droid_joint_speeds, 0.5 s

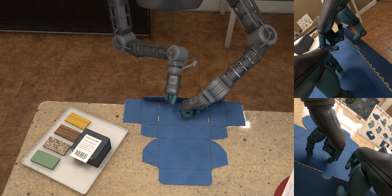R joints 14 -1 -51 102 -25 -91 57, 457 48 46, 5 0 -100, 98 -18 5, 29, tips 17 17 107, 16 78 107, 6 43 74, -10 40 66. L joints 45 38 -62 86 86 -62 -57, 513 117 17, 1 1 -100, -2 100 1, 25, tips 15 -16 125, 17 -68 125, 6 -44 66, -10 -41 59. Torso joints 485. Base. Camera 1453 25 1150, -67 -7 -74, -8 100 -2

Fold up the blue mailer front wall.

[-0.06, 0.43, -0.05, 0.44, 0.39, 0.22, -0.36, 0.71, -0.004, -0.001, 0.002, 0.000, 0.000, 0.000, 0.000, 0.000, 0.000, 0.000, 0.000, 0.000, 0.00, 0.00, 0.00, 0.00, 0.00, 0.00, 0.00, 0.52, -0.002, 0.008, 0.000, 0.000, -0.008, -0.002, 0.000, 0.000, 0.008, 0.000, 0.002, 0.009, 0.000, 0.000, 0.000, 0.000]
